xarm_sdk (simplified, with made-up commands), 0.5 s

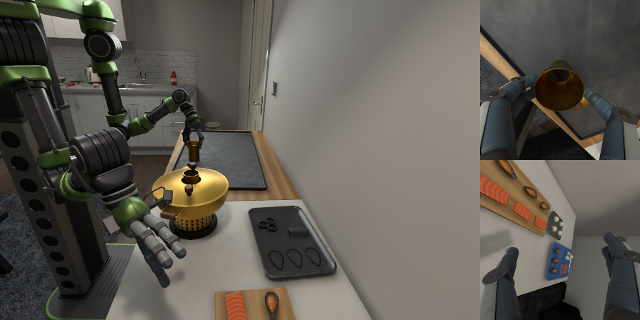R 554 -604 209, 67 -58 -46, 28 -38 88, 126, tips 0 -75 146, 12 74 147, -12 74 147. L 442 238 104, 0 0 -100, 81 -59 0, 66, tips 0 41 145, 12 -41 147, -12 -42 147. Camera 664 -884 547, 2 91 -42, 100 0 4
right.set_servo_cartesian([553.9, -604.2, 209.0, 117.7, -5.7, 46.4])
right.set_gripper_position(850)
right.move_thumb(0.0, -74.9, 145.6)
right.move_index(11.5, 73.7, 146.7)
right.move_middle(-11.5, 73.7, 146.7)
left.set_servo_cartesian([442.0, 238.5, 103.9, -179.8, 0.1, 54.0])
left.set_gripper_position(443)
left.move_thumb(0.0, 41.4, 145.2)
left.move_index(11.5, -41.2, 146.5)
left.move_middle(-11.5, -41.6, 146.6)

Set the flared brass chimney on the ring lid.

right.set_servo_cartesian([553.9, -604.1, 209.1, 117.7, -5.7, 46.4])
right.move_index(11.5, 73.6, 146.8)
right.move_middle(-11.5, 73.6, 146.8)
left.set_servo_cartesian([477.1, 165.6, 180.5, -179.9, 0.1, 45.2])
left.set_gripper_position(342)
left.move_thumb(0.0, 24.5, 142.5)
left.move_index(11.5, -26.5, 144.7)
left.move_middle(-11.5, -25.8, 144.7)
